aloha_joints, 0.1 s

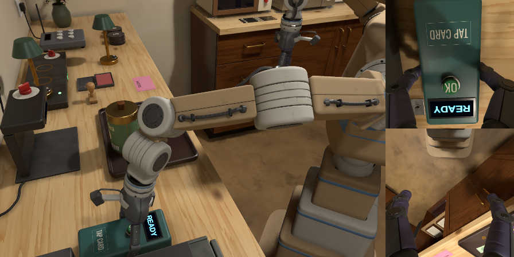R joints 131 -11 -89 89 -84 38 102, 284 14 172, 0 0 -100, 0 100 0, 126, tips 0 -74 146, 0 74 147. L joints -55 127 24 61 -53 22 -125, 446 651 27, 20 20 -96, 70 -71 0, 83, tips 0 51 146, 0 -48 147. Torso joints 473. Camera 130 963 622, 36 -73 -58, -90 -44 0
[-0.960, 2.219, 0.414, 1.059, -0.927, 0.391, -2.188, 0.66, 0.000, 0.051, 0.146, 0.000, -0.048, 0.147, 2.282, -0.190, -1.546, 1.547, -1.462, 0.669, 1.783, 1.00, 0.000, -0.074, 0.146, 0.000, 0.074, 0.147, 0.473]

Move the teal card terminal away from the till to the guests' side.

[-0.955, 2.215, 0.412, 1.062, -0.929, 0.390, -2.190, 0.54, 0.000, 0.017, 0.141, 0.000, 0.001, 0.134, 2.282, -0.190, -1.546, 1.547, -1.462, 0.669, 1.783, 1.00, 0.000, -0.074, 0.146, 0.000, 0.074, 0.147, 0.473]
